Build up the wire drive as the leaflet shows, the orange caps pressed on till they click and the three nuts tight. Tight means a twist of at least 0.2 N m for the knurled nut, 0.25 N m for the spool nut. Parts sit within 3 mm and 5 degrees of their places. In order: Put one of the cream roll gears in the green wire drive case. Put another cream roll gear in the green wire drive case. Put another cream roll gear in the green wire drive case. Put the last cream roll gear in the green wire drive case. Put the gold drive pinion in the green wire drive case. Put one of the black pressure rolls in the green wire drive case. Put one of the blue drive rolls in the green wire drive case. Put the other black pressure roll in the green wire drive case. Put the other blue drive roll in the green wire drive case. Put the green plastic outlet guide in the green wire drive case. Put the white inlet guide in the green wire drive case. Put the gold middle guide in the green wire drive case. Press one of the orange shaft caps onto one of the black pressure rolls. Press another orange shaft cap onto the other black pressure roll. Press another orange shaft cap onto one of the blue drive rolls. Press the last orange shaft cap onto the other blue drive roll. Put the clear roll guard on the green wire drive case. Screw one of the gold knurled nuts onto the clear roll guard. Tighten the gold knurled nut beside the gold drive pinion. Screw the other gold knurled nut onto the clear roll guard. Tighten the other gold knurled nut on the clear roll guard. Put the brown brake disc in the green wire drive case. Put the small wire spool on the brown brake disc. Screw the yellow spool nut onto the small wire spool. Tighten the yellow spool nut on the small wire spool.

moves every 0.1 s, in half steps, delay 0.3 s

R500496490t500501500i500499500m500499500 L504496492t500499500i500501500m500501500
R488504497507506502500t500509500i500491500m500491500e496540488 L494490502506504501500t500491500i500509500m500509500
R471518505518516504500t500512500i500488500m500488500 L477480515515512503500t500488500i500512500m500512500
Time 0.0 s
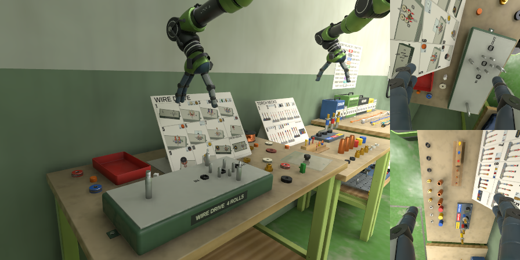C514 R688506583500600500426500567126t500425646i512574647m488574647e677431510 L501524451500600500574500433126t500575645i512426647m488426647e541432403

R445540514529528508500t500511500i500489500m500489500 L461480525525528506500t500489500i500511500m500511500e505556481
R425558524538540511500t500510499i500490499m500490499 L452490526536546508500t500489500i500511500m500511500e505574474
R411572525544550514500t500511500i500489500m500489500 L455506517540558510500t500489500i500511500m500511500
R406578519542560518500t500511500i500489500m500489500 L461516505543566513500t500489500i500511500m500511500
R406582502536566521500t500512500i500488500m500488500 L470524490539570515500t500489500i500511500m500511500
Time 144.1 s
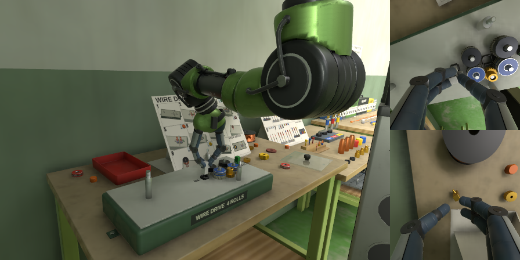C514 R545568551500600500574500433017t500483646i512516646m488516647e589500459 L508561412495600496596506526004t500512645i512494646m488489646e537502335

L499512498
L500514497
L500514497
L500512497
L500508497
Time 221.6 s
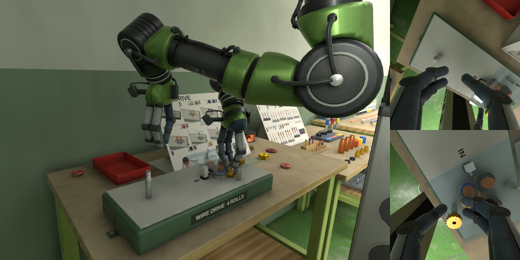C514 R524558408500600500469500595024t500479645i512519646m488520646e605503436 L479541395500600500539500592022t500520646i512481646m488480647e548501340

hold
hold
R519498505
R548496516502500499500
R578496526
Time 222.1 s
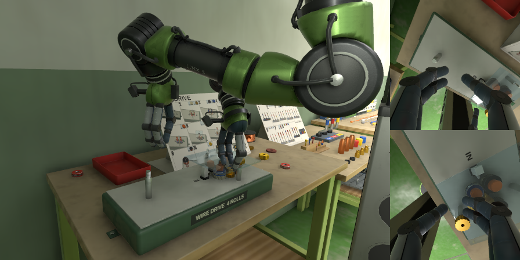C514 R524558405499600500469500595024t500479646i512520646m488520646e604503436 L479541395500600500539500592022t500520646i512481646m488480647e548501340

R597498532
R575500536
R529500541m500496499
R480500530i500494499m500499500
R450500513i500498500
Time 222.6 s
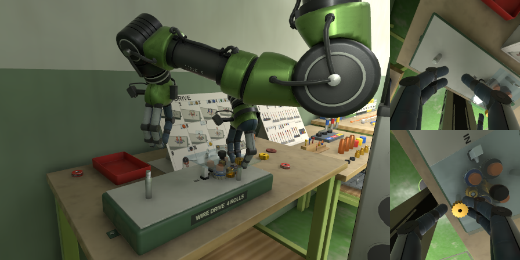C514 R533558408499600500469500595028t500479646i512524647m488524647e614502437 L479541395500600500539500592022t500520646i512481646m488480647e548501340

R437500493
R431500482
R436498469
R459500453t500509498
R502500460t500505499i500501500
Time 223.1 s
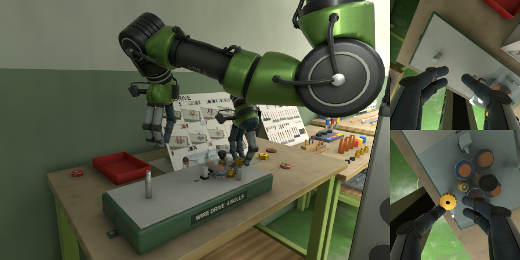C514 R533558413501600500469500595030t500474646i512520647m488521647e613502436 L479541395500600500539500592022t500520646i512481646m488480647e548501340

R545498483t500501500
R578498511
R597498524
R574500534m500493498
R529502541
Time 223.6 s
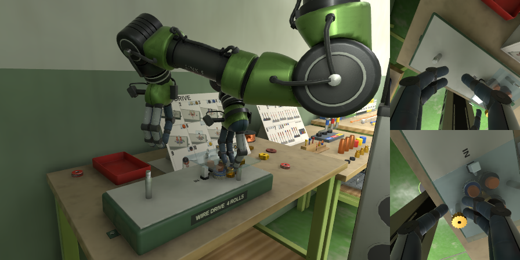C514 R526558406500600501469500595024t500480645i512520646m488521647e607503436 L479541395500600500539500592022t500520646i512481646m488480647e548501340

R479500531i500494499m500499500
R450500513i500498500
R437500493
R433500481
R436498469
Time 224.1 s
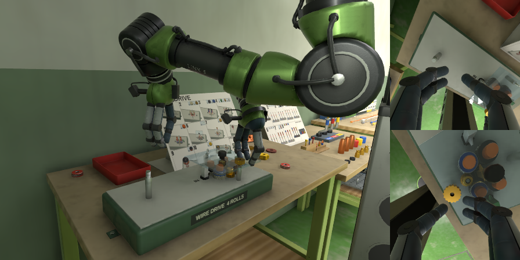C514 R537558413500600500469500595025t500479646i512521647m488520646e617501437 L480541395500600500539500592022t500520646i512481646m488480647e548501340

R460500455t500508498
R502500460i500501500
R546500485t500501500
R578498511
R595498526
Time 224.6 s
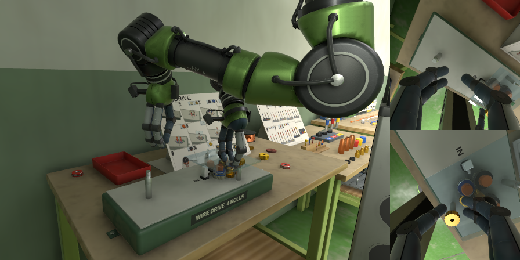C514 R525558409500600500469500595025t500478646i512520647m488521647e605503436 L479541395500600500539500592022t500520646i512481646m488480647e548501340

R574500534m500493498
R529500541
R479500531i500494499m500499500
R450500513i500498500
R437500493i500499500
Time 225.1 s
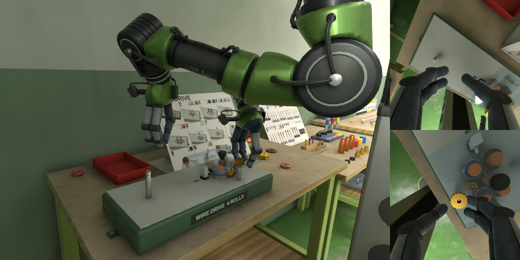C514 R537558410500600500469500595028t500479646i512525648m488521647e617501438 L479541395500600500539500592022t500520646i512481646m488480647e548501340

R433500481
R436498469
R460500455t500508498
R502500460i500501500
R546500485t500501500
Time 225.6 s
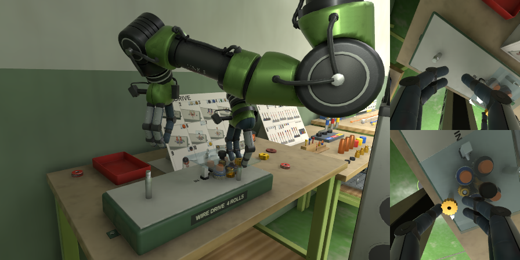C514 R530558412500600500469500595032t500472647i512520647m488521647e610503436 L479541394500600500539500592022t500520646i512481646m488480647e548501340

R578498511
R597498524
R574500534m500493498
R529500541
R479500531i500494499m500499500
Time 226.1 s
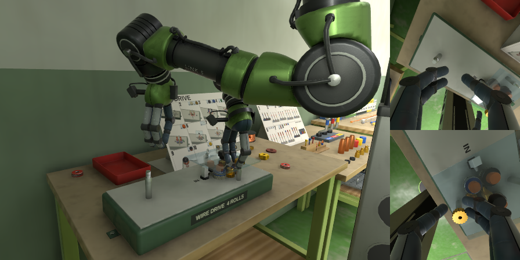C514 R529558407500600501469499595028t500479646i512520647m488526648e610503437 L479541395500600500539500592022t500520646i512481646m488480647e548501340

R450500513i500498500
R437500493i500499500
R433500481
R436498469
R459500456t500508498
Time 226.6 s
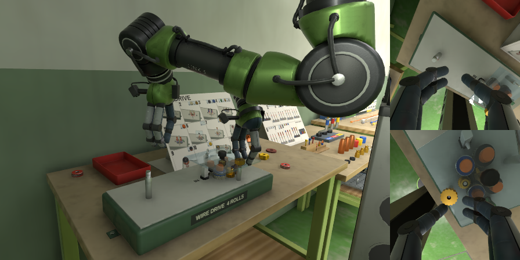C514 R534558413500600500469500595025t500479646i512520647m488520647e615502436 L479541395500600500539500592022t500520646i512481646m488480647e548501340

R483500455
R497500467t500501500
hold
Rt500499500
hold
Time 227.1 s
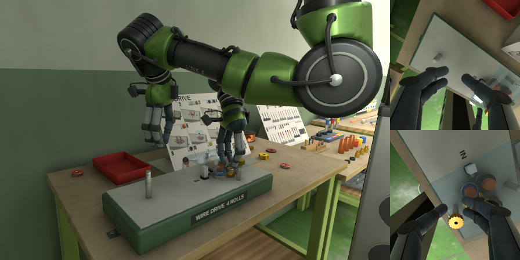C514 R524558407500600501469500595024t500479646i512520647m488521647e604503436 L479541395500600500539500592022t500520646i512481646m488480647e548501340

hold
R531498511
R563498523
R589500530
R595502533499500498500m500496499
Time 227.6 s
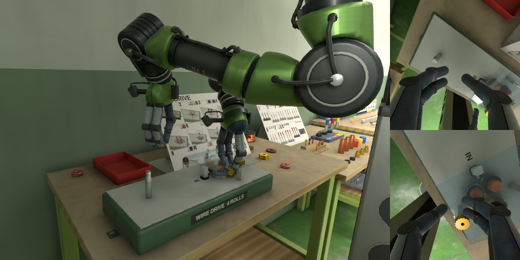C514 R524558404500600500469500595025t500478646i512520647m488521647e604503436 L479541395500600500539500592022t500520646i512481646m488480647e548501340

R556500538m500493498
R510500540m500498499
R465498524i500497499
R444500505
R432500487
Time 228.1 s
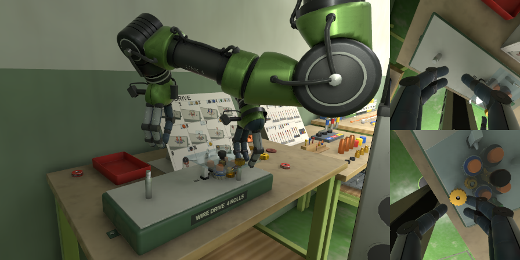C514 R538558410500600500469500595027t500478646i512523647m488521647e618501437 L479541395500600500539500592022t500520646i512481646m488480647e548501340

R429498476
R444498462t500508499
R475500454t500509498
R521500469t500503499
R561498494
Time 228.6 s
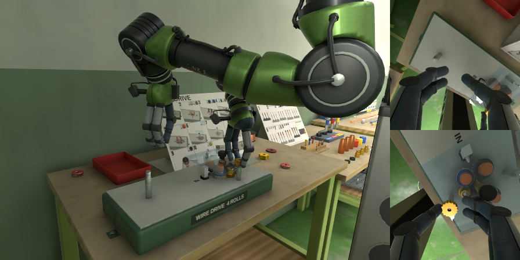C514 R528558411500600499469501595031t500472647i512519646m488520647e608503436 L479541394500600500539500592022t500520646i512481646m488480647e548501340

R587498519t500499500
R596500527
R557500525m500493498
R512502519m500497500
R470500503i500496499m500499500
